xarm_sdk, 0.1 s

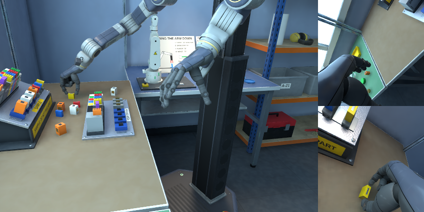R 474 -402 835, 0 0 -100, 79 -61 0, 21, tips 15 22 125, 15 71 126, 7 43 74, -10 40 66, -21 39 60. L 341 279 1004, 15 36 -92, -92 38 0, 96, tips 15 12 123, 21 -106 124, 4 -106 125, -13 -107 122, -28 -104 102. Base. Camera 727 716 1244, -52 -75 -40, -83 56 3
right.set_servo_cartesian([474.1, -402.0, 835.0, -179.7, 0.0, 52.1])
right.set_gripper_position(182)
right.move_thumb(14.5, 21.6, 124.5)
right.move_index(14.8, 70.8, 125.8)
right.move_middle(6.6, 43.4, 74.1)
right.move_ring(-9.8, 40.2, 65.9)
right.move_little(-21.4, 38.7, 59.9)
left.set_servo_cartesian([341.2, 279.0, 1003.6, -180.0, 23.0, -112.6])
left.set_gripper_position(850)
left.move_thumb(15.0, 12.0, 123.1)
left.move_index(21.1, -105.7, 124.2)
left.move_middle(4.0, -106.2, 125.3)
left.move_ring(-12.5, -106.9, 121.5)
left.move_little(-28.1, -104.4, 102.2)
base.move(0.0, 0.0, 0.0)

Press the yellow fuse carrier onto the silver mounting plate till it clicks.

right.set_servo_cartesian([474.6, -402.2, 824.2, -179.8, -0.1, 52.0])
right.set_gripper_position(121)
right.move_thumb(14.5, 26.4, 124.5)
right.move_index(14.8, 64.0, 125.8)
right.move_middle(6.5, 43.5, 74.3)
right.move_ring(-9.8, 40.1, 65.8)
right.move_little(-21.4, 38.7, 59.8)
left.set_servo_cartesian([341.1, 279.2, 1003.6, -179.9, 23.0, -112.6])
